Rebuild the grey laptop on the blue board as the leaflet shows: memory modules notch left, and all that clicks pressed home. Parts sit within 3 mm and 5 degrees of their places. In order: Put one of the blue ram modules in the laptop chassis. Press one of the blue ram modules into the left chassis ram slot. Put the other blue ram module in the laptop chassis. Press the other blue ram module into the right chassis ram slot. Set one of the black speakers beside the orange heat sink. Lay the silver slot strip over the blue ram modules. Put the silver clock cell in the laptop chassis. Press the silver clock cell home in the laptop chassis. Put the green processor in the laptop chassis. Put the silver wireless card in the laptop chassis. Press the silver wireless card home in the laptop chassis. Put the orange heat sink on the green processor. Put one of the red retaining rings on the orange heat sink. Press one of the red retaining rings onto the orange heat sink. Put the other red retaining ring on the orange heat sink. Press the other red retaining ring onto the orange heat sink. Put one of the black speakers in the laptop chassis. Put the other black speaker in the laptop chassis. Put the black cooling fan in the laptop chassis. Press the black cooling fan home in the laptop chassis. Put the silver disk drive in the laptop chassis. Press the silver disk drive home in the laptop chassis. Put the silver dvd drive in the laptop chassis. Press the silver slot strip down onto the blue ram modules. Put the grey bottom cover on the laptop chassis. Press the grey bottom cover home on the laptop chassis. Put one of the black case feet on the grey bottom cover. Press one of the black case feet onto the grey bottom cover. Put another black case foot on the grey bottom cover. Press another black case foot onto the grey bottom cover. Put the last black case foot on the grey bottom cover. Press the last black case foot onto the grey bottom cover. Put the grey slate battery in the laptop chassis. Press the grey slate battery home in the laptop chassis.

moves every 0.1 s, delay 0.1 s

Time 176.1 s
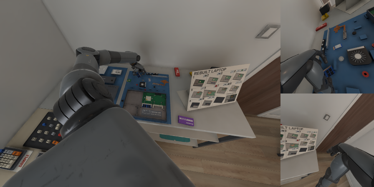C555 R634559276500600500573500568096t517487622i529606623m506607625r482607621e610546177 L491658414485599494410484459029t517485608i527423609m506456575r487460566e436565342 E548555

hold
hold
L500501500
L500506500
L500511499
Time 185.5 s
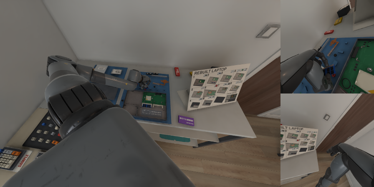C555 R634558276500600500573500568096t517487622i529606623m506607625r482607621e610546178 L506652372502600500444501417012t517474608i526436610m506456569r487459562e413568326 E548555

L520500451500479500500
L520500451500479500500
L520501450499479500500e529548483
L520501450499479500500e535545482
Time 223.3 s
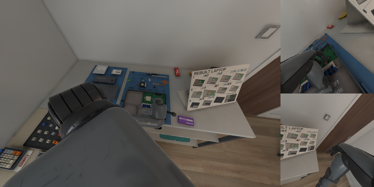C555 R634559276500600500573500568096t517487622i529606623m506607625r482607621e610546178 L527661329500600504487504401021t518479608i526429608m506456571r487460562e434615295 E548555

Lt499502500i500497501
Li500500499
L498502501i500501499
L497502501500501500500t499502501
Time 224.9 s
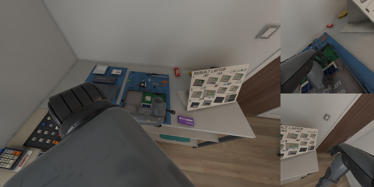C555 R634558276500600500573500568096t517487622i529606623m506607625r482607621e610546178 L527661331500600501486501401016t517476608i526432608m506456566r487459559e433614296 E548555

L499502502m500499498r500499499
Lt504473486r500499499
Li498524485r500499499
Lr500499499
hold
Li498523486
hold
Lt504474487
Li498522487
Lt504475487
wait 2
Lt503475488i498521488
Lt502484494i499514494
L499502500502501500500t500497499i500503499
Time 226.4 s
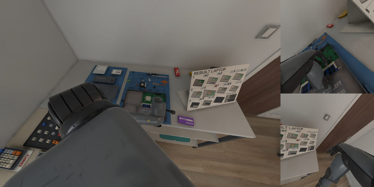C555 R634558276500600500573500568096t517487622i529606623m506607625r482607621e610546178 L527661331500600501486501401016t517476608i526432608m506455564r486457556e433614296 E548555

L499501500t500501500i500499500
L499501500501501500500t500502500i500498500
Lt500503500i500497500
Lt500504500i501497500
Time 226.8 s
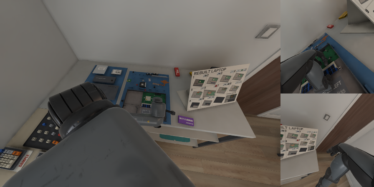C555 R634559276500600500573500568096t517487622i529606623m506607625r482607621e610546178 L527661330500600503486503401017t517476608i526432608m506455564r486457556e433614295 E548555

Lt500504500i500496500m500501503r500501502
Lm500501506r500501505
Lm500502507r500501505
L500497500m500501507r500501505
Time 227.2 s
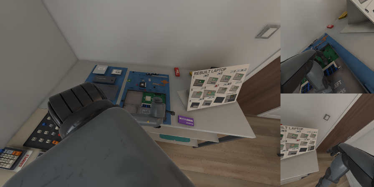C555 R634558276500600500573500568096t517487622i529606623m506607625r482607621e610546178 L526661330500600503486503401023t517481608i526427609m506456566r487458558e433614295 E548555

L500489500m500500505r500501505
L500482505501501500500t500498499m500499504r500501505
L502479517501503499500t501494499i500505499m500499501r500501503
L504482531502505499500t500499499i500501500m500500501r500500502e499492519
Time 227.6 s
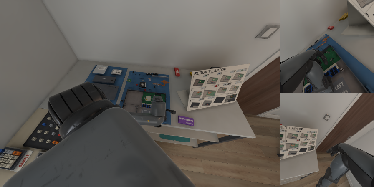C555 R634558276500600500573500568096t517487622i529606623m506607625r482607621e610546178 L527657331500600504485504401023t517481608i526427609m506456574r487459565e433614296 E548555

L505491543503507499500t500496499i500504499e498489524
L505498550504508499500t501488497i499511496m500500498r500500498e498488524
L505501552504508498500t500500501i500500501m500500501r500500501e499488522
L506500551504508498500m500500501r500500501e500488522
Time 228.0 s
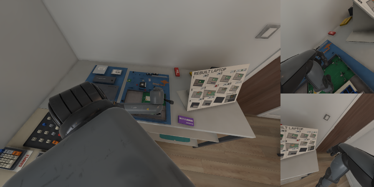C555 R634559276500600500573500568096t517487622i529606623m506607625r482607621e610546178 L529652349502600508475508403015t518475606i526432607m506456574r487459566e432610305 E548555

L505500551504508498500
L505500552504508498500
L506500552504508498500
L506501552504508498500
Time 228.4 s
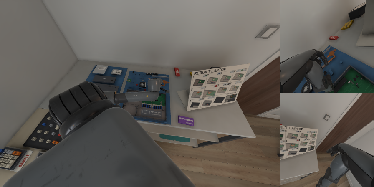C555 R634558276500600500573500568096t517487622i529606623m506607625r482607621e610546178 L531652372506599512464514408018t518478608i526429609m506456575r487459567e433605315 E548555

L505501551504508498500
L505500551504509498500
L506501551504509498500e515486521
L506501552504508498500
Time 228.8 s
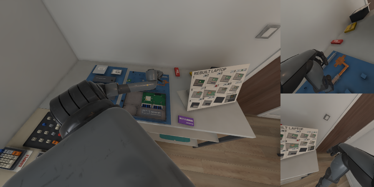C555 R634558276500600500573500568096t517487622i529606623m506607625r482607621e610546178 L534652395510598517453520414019t518478608i526429609m506456575r487459567e438600323 E548555

L505501552504508498500
L505503550504508498500
L505505546503507498500
L504508536503506498500
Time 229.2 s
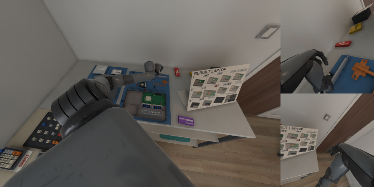C555 R634559276500600500573500568096t517487622i529606623m506607625r482607621e610546178 L536653418516597520443525422019t518478608i526429609m506456575r487459567e448594332 E548555

L502512520
L500513507501501500500
L500507501
hold
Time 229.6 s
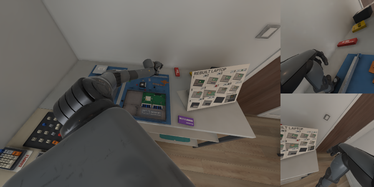C555 R634559276500600500573500568096t517487622i529606623m506607625r482607621e610546177 L537657428518596522439528426019t518478608i526429609m506456575r487459567e458591336 E548555

hold
hold
hold
L499505500
L498510500501500500500
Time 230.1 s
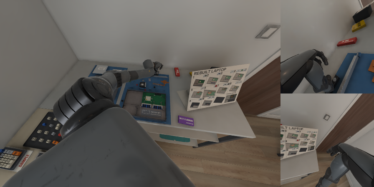C555 R634559276500600500573500568096t517487622i529606623m506607625r482607621e610546178 L537658428518596522439529426019t518478608i526429609m506456575r487459567e458591336 E548555

L498510500
L499508500
hold
hold
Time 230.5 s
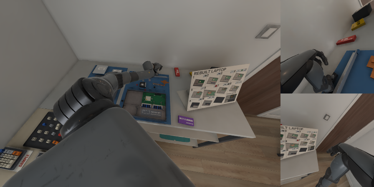C555 R634558276500600500573500568096t517487622i529606623m506607625r482607621e610546178 L537661429518596523439529426018t518477607i526429609m506456575r487459567e460593335 E548555

hold
L505504500500498500500
L510503499500497500500
L513503499500496500500
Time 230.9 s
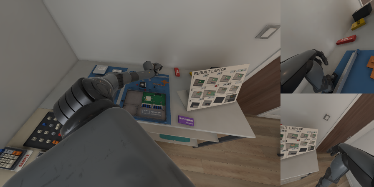C555 R634558276500600500573500568096t517487622i529606623m506607625r482607621e610546178 L538661429518596523440529425018t517477607i526429609m506456575r487459567e461593335 E548555

L514503499500495500500
L515503499500495500500
L515503498501494500500t501501501
L515503498501494499500
